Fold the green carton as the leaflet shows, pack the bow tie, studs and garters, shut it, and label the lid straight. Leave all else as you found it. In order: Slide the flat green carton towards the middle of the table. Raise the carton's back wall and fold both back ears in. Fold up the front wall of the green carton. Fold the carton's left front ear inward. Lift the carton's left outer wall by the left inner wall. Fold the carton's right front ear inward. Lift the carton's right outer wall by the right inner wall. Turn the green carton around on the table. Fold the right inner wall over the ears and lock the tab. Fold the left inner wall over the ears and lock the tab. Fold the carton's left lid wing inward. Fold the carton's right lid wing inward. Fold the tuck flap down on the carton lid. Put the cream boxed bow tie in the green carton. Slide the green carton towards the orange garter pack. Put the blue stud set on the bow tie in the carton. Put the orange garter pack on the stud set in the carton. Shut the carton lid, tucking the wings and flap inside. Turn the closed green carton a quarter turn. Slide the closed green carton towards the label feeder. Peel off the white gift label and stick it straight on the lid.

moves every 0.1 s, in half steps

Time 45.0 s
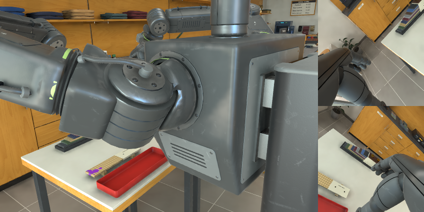C518 R479542487500600500429500570081t513490603i518589604m503590605r489590602l476588586e571498479 L420549419500600500571500430081t513510603i518411604m503410605r489410602l476412586e418496328

B500470539
B500475532
B500480525
B500486518
B500491511
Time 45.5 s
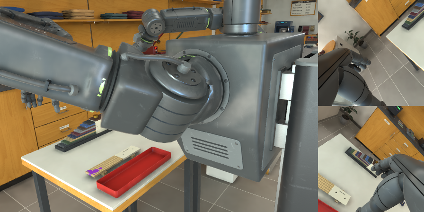C518 R473542489500600500421500562081t513490603i518589604m503590605r489590602l476588586e566498491 L422549415500600500579500438081t513510603i518411604m503410605r489410602l476412586e430496324

hold
hold
hold
hold
hold
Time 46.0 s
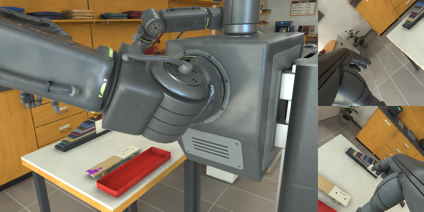C518 R473542488500600500421500561081t513490603i518589604m503590605r489590602l476588586e566498492 L422550414500600500579500439081t513510603i518411604m503410605r489410602l476412586e431496324

hold
hold
B500498500
B499494500
B499490500
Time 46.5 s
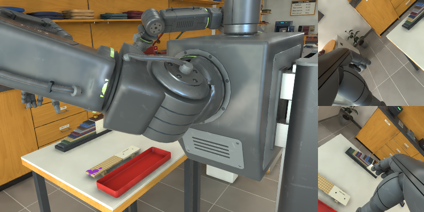C518 R473542489500600500421500561081t513490603i518589604m503590605r489590602l476588586e567498492 L423550415500600500579500439081t513510603i518411604m503410605r489410602l476412586e432496325

B498486499
B498482499
B497478499
B497474499
B496471499
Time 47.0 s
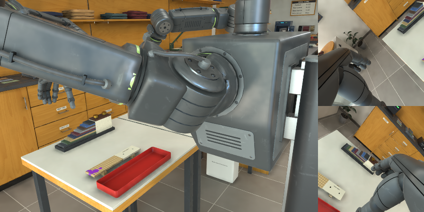C518 R481542496500600500421500562081t513490603i518589604m503590605r489590602l476588586e574498499 L430550422500600500579500438081t513510603i518411604m503410605r489410602l476412586e439496332

B496467499
B496463498
B495460498
B495457498
B494453498
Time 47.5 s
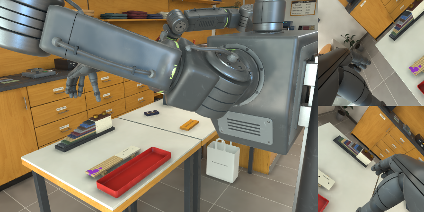C518 R497542512500600500422500562081t513490603i518589604m503590605r489590602l476588586e588498513 L446550438500600500578500438081t513510603i518411604m503410605r489410602l476412586e452496347

B494450498
B493447498
B493445498
B493442498
B493440497
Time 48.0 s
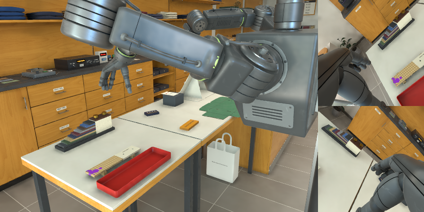C518 R516542531500600500422500563081t513490603i518589604m503590605r489590602l476588586e609498533 L464550457500600500578500437081t513510603i518411604m503410605r489410602l476412586e472496367

B492437497
B492435497
B492433498
B492432497
B491430497
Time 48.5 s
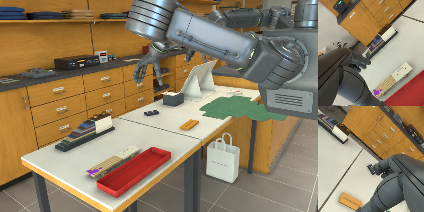C518 R545542558500600500423500564081t513490603i518589604m503590605r489590602l476588586e635498556 L492550485500600500577500436081t513510603i518411604m503410605r489410602l476412586e496496392

B491429497
B491428497
B491428497
B491427497
B491426497
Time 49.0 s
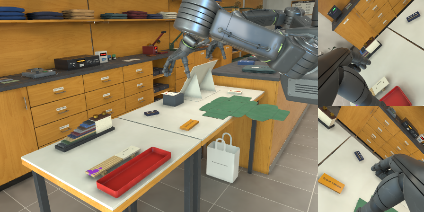C518 R571542582500600500423500564081t513490603i518589604m503590605r489590602l476588586e664498582 L517550510500600500577500436081t513510603i518411604m503410605r489410602l476412586e523496419

B491426497
B490426497
B490426497
B491427497
B491428497
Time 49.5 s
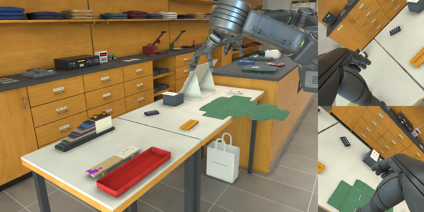C518 R604542612500600500424500565081t513490603i518589604m503590605r489590602l476588586e694498608 L550549540500600500576500435081t513510603i518411604m503410605r489410602l476412586e551496447

B491429497
B491430497
B492431497
B492433497
B492435497
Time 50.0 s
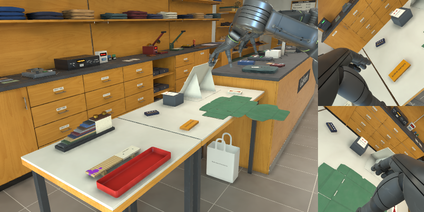C518 R629542635500600500425500566081t513490603i518589604m503590605r489590602l476588586e722498632 L574550563500600500575500434081t513510603i518411604m503410605r489410602l476412586e578496473

B492437497
B492439498
B493441498
B493443498
B493446497
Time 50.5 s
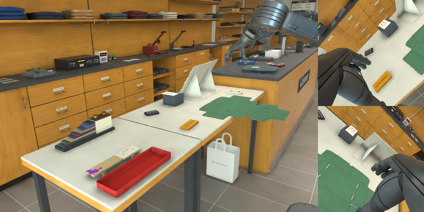C518 R656542658500600500425500567081t513490603i518589604m503590605r489590602l476588586e747498653 L601549588500600500575500433081t513510603i518411604m503410605r489410602l476412586e601496495

B494450498
B494453498
B495455498
B495458498
B496462499
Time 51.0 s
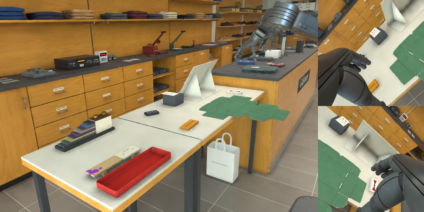C518 R675542674500600500426500567081t513490603i518589604m503590605r489590602l476588586e766498669 L619549604500600500574500433081t513510603i518411604m503410605r489410602l476412586e619496512

B495466499
B496470499
B497474498
B497477499
B497481499
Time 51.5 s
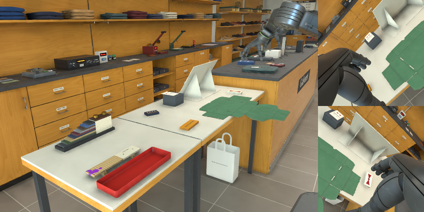C518 R686542684500600500426500567081t513490603i518589604m503590605r489590602l476588586e778498679 L630550614500600500574500433081t513510603i518411604m503410605r489410602l476412586e631496523

B498485500
B499489499
B499492500
hold
hold
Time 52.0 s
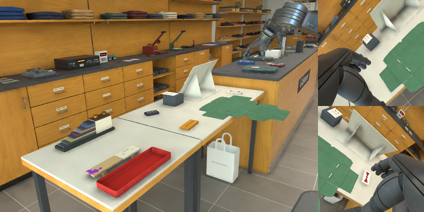C518 R690542687500600500426500568081t513490603i518589604m503590605r489590602l476588586e783498683 L634549617500600500574500432081t513510603i518411604m503410605r489410602l476412586e635496526

hold
hold
B505499502
B513497505
B524494509
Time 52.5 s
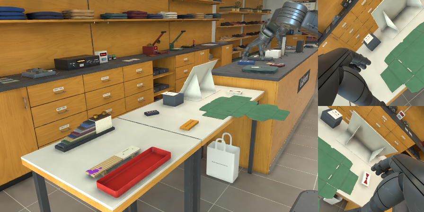C518 R688542687500600500426500567081t513490603i518589604m503590605r489590602l476588586e780498685 L632549617500600500574500433081t513510603i518411604m503410605r489410602l476412586e634496527

B534493512
B542491515
B548490518
B551489519
B553490519
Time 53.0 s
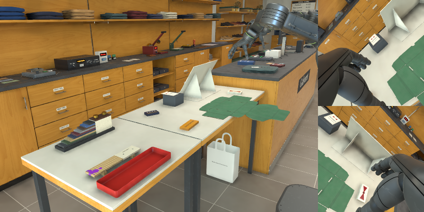C518 R664543704500600500422501562081t513490603i518589604m503590605r489590602l476588586e760498704 L613550631500600500578500438081t513510603i518411604m503410605r489410602l476412586e623496539

B551490519
B547491518
B541491516
B534493512
B525495509
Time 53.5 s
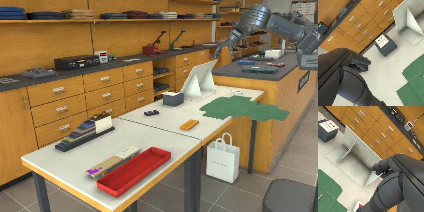C518 R644543716500600500419501558081t513490603i518589604m503590605r489590602l476588586e738498723 L597550640500600500581500442081t513510603i518411604m503410605r489410602l476412586e610496549

B514497505
hold
hold
hold
hold
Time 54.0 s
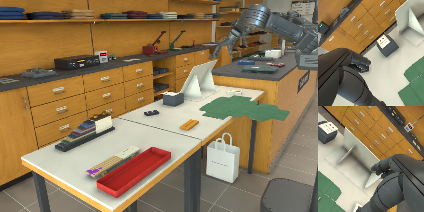C518 R642542717500600500418500557081t513490603i518589604m503590605r489590602l476588586e734498726 L595549640500600500582500443081t513510603i518411604m503410605r489410602l476412586e608496551

hold
hold
R501508498e498510499 L501508498e499510502
R505520496e498524499 L505520496e500524500
R505532496e497536500 L505532496e499536502
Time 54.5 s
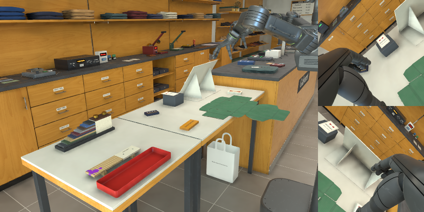C518 R641544717500600500418500557081t513490603i518589604m503590605r489590602l476588586e734499726 L595551641500600500582500443081t513510603i518411604m503410605r489410602l476412586e608497551

R504536498e497538500 L502536497e499538502
R500526500e497528500 L500526500e499528502
hold
hold
hold
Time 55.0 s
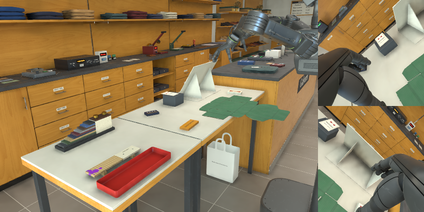C518 R641548718500600500418500557081t513490603i518589604m503590605r489590602l476588586e734504726 L594556641500600500582500443081t513510603i518411604m503410605r489410602l476412586e608502551

hold
hold
hold
R501500498
R500508497500496500500
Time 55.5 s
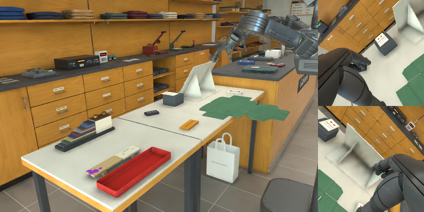C518 R641548717500600500418500557081t513490603i518589604m503590605r489590602l476588586e734504726 L594556641500600500582500443081t513510603i518411604m503410605r489410602l476412586e608502551

R495526494498488499500e493522507
R490552493497480498500e488542514
R484578491495470497500e485564518
R482602490494462498500e486578520
R486624488494456498500e491600520
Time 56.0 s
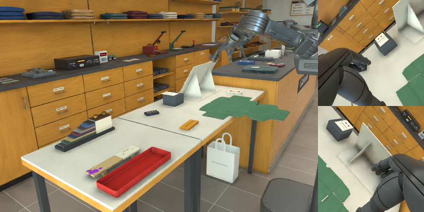C518 R638561716503600497409503542081t513490603i518589604m503590605r489590602l476588586e732512728 L594556641500600500582500443081t513510603i518411604m503410605r489410602l476412586e608502551

R492640487494452501500e496608517
R502652487495452504500e508620513 Le499502502
R512658486498454506500e518624505
R524658487500456507500e527620500
R534654490501460508500e536608494
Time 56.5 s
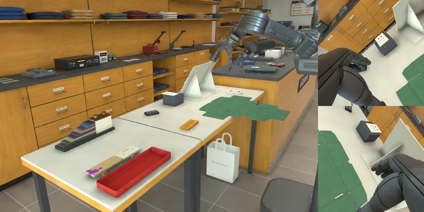C518 R639591714502600496401502512081t513490603i518589604m503590605r489590602l476588586e734534730 L594556641500600500582500443081t513510603i518411604m503410605r489410602l476412586e608502551

R542642493504464508500e540596489
R545624495504470508500e542582485
R542602495505476506500e538568485
R538578495507484505500e531548487
R527552497505490503500e521532491
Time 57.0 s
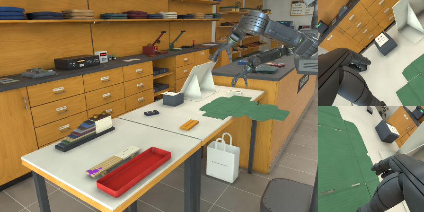C518 R647614713498600499400498493081t513490603i518589604m503590605r489590602l476588586e742550728 L595556641500600500582500443081t513510603i518411604m503410605r489410602l476412586e608502551

R515526496503494502500
R507510497
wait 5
R502498497
R503498495
hold
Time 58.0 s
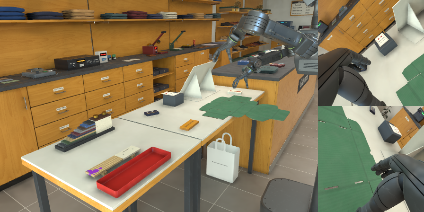C518 R648616713497600500400497491081t513490603i518589604m503590605r489590602l476588586e743552727 L594556641500600500582500443081t513510603i518411604m503410605r489410602l476412586e608502551

R502498497
hold
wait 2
R501498498 L503502502500504500500
L508510510497510500500e492514511
L514520522497518500500e486528520
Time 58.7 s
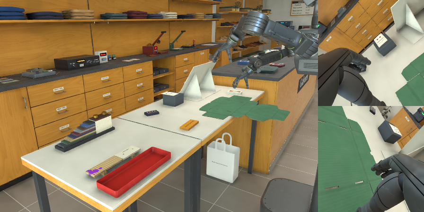C518 R648616713497600500400497491081t513490603i518589604m503590605r489590602l476588586e743552727 L595556641500600500581500441081t513510603i518411604m503410605r489410602l476412586e608502552

L521530532494528501500e479544527
L526540543494536501500e474560533
L530548551496544499500e472576539
L534558556497548500500e471598541
L537564558500552500500e476612542
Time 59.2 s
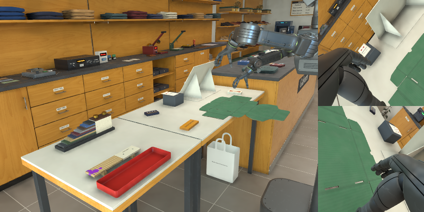C518 R648616713497600500400497491081t513490603i518589604m503590605r489590602l476588586e744552727 L600565651499600496562497421081t513510603i518411604m503410605r489410602l476412586e603514558

L539570556503552500500e481630538
L536576553506552499500e491640533
L529580545508548499500e503652524
L522586535511542498500e517660514
L511590522511536498500e531662505
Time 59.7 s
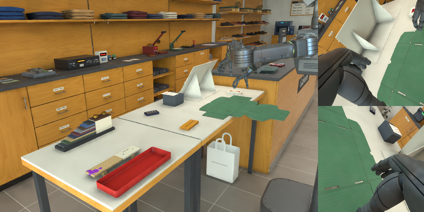C518 R648616713497600500400497491081t513490603i518589604m503590605r489590602l476588586e744552727 L606580661499600500532500405081t513510603i518411604m503410605r489410602l476412586e601541564

L501596508511528498500e543658494
L493602493508522499500e555650485
L488606479506514499500e562638478
L484606467503510500500e568622472
L484602457e570606471
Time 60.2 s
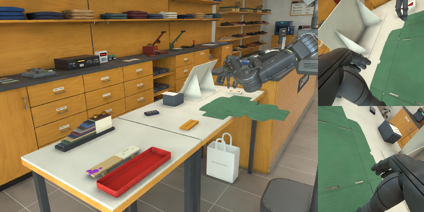C518 R648616713497600500400497491081t513490603i518589604m503590605r489590602l476588586e744552727 L605598660500600504520504402081t513510603i518411604m503410605r489410602l476412586e611570562

L485594452499502502500e566588468
L486584454e558570473
L490566459496500502500e548550477
L493548468e535534485
L497528480
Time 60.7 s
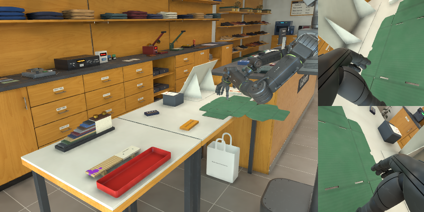C518 R648616713497600500400497491081t513490603i518589604m503590605r489590602l476588586e744552727 L602615652500600503519503402081t513510603i518411604m503410605r489410602l476412586e622583556

hold
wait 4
L502498497
L503496495
hold
hold
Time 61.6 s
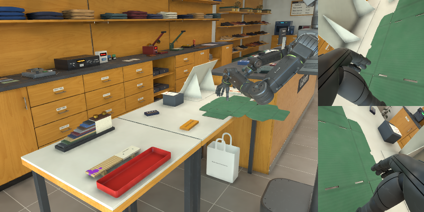C518 R648616713497600500400497491081t513490603i518589604m503590605r489590602l476588586e743552727 L602616651500600503519503402081t513510603i518411604m503410605r489410602l476412586e624584555

hold
R501502498 L501502498
R501524498 L501524498
R501550498 L500550500
R501570498 L500572500
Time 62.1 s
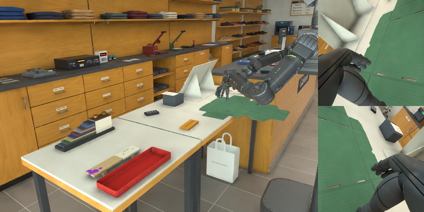C518 R648619713497600500400497491081t513490603i518589604m503590605r489590602l476588586e743553727 L602618651500600503519503402081t513510603i518411604m503410605r489410602l476412586e624585555

R503580500 L500582500
R502584501 L501584498
R503582500 L503582500
R501572498 L503572500
R501560498 L501560498
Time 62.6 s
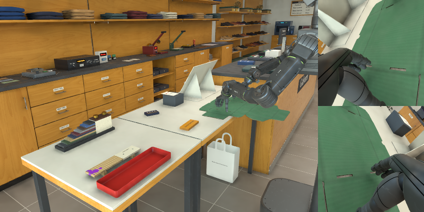C518 R648636713497600500400497491081t513490603i518589604m503590605r489590602l476588586e740560725 L602636651500600503519503402081t513510603i518411604m503410605r489410602l476412586e628589556

R501548498 L501548498
R501536498 L502538497
R501524498
R501516498 L500518497
R490516500 L488516499
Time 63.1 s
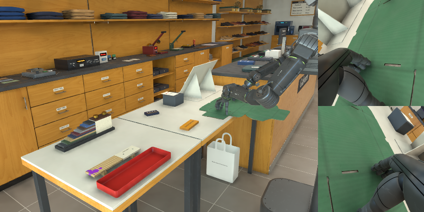C518 R648640713496600500400496491081t512489603i518589604m503590605r489590602l476588586e738563723 L602640651499600503519504402081t512511603i518411604m503410604r489410602l476412586e630590557

R480514501 L478516499
R472514502 L468516500
R464514502t501504501 L463516501m499500501
R460514501t501506502m500506501 L458516500t497498501
R459514503t500507503m500507501 L458516500t495497501m497501502
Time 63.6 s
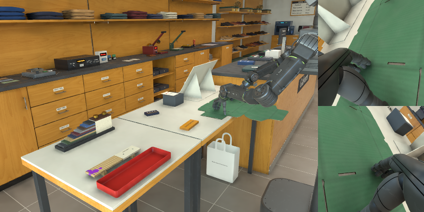C518 R643640713495600500400496491081t513485602i518589604m504585605r489590602l476588586e734564723 L597640652499600504519504402081t517513602i518411604m505410604r489410602l476412586e628589559

R460514501t500508503m500507501 L458516500t494496501
R462514502t500509503m500508501 L458516500t493495501
R462516502m500509501 L458516500t493495501
R463516501t500508503 L460516501t492494502m498502502
R471516499m500508500 Lm498503502
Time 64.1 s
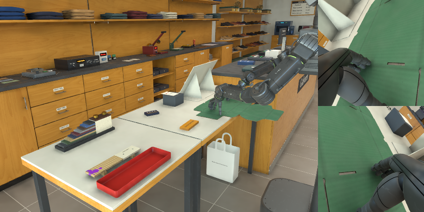C518 R637640714495600500400495492081t513488603i518589604m503589606r489590602l476588586e728565722 L591640652499600504519504402081t515513602i518411604m503408605r489410602l476412586e626588562

R481514499t500507502 L480514501t492493502
R490498500t500507502m501507499e490490503 L488498499m500504501
R497480498 L493480495t494493502
R511466491498500499500 L506466485498500499500m501505501
R535456481498500503500m500499499 L525456468503500500500
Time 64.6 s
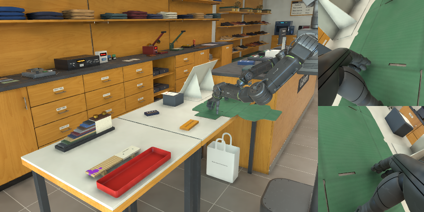C518 R635638714497600500400497491081t513495605i518589604m504595605r489590602l476588586e727564722 L588638651500600503519503402081t508506604i518411604m502412606r489410602l476412586e625587561

R572456467499500509500t500498499m500495500 L554458445508500503500t503502500m501500499
R597464456499500512500t500495499m500495500 L573466424512502504500t505504499m501498499
R611474451498500513500 L583474414513502502500t505505499
R614480448498500513500t500496499 L583480409513502502500
R614482448498500513500m500499500 L584482408514500500500
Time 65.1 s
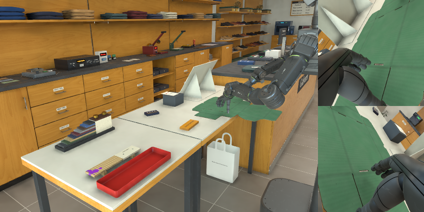C518 R654631705489599499401489492081t513490603i518589604m504590605r489590602l476588586e746561724 L602631637497599511519511402081t513510603i518411604m504411605r489410602l476412586e630585542

R616482447500500514500 L586482406514500500500
R618482446500500514500 L587482407516500502500
R612482449498500513500 L584482412513502502500
R582486463498498510500 L562486436
R546492476 L535492464506502499500
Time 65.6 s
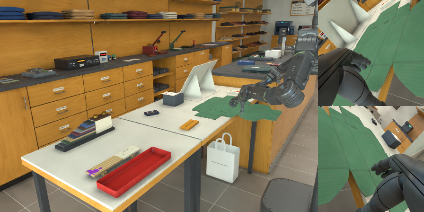C518 R674628696480598499402480492081t513489603i518589604m504590605r489590602l476588586e767555720 L617628621496598520518520404081t513511603i518411604m504411605r489410602l476412586e639577520

L513498485503500500500
L502500497
L501500498
R503500500
hold
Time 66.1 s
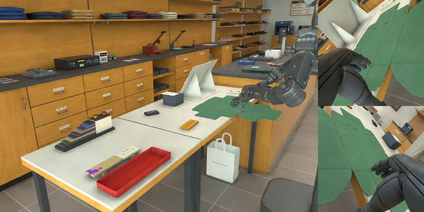C518 R675628696479598498403479492081t513489603i518589604m504590605r489590602l476588586e769554720 L618628620496598520519521404081t513511603i518411604m504411605r489410602l476412586e639575517

B503500500
B514499501
B529498502
B542497503
B547497503
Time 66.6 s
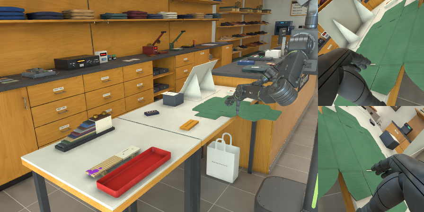C518 R665628703479598498403479491081t513489603i518589604m504590605r489590602l476588586e761554726 L608628627496598520519521404081t513511603i518411604m504411605r489410602l476412586e632576524

B545497503
B535498503
B520499502
hold
hold
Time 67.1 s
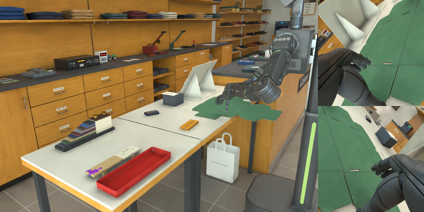C518 R654628711480598498403479490081t513489603i518589604m504590605r489590602l476588586e748554736 L597628635496598520520521404081t513511603i518411604m504411605r489410602l476412586e621575532

hold
hold
hold
hold
hold
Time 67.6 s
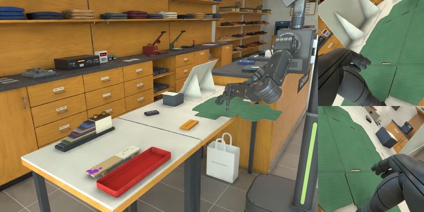C518 R654628711480598497403479490081t513489603i518589604m504590605r489590602l476588586e748554736 L598628634496598520520520404081t513511603i518411604m504411605r489410602l476412586e621576532

hold
hold
hold
hold
Rm500499500
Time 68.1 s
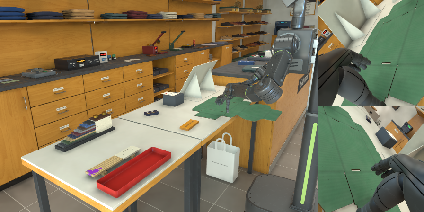C518 R654628711479598498403479490081t513489603i518589604m504590605r489590602l476588586e748554736 L598628634496598520520521404081t513511603i518411604m504411605r489410602l476412586e621575532

Ri499500500m500487500r500493501l500499501
Ri497500500m500460488r500468497l501483506
Ri496500500m501453471r501447476l505456499
Ri496500500m502463460r502453458l506447476
Rm502483468r502475461l504463460
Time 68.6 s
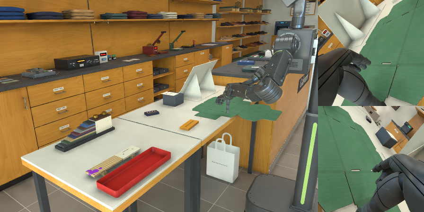C518 R654628711479598498403479490062t513489603i513589604m505539573r491535573l482537577e748554736 L598628634496598520520521404081t513511603i518411604m504411605r489410602l476412586e621575532

Rr500496477
Rr500499493l500500485
Rr500500495l501501495
Lm500501500
Li499500500m500515499r500507501l500501501
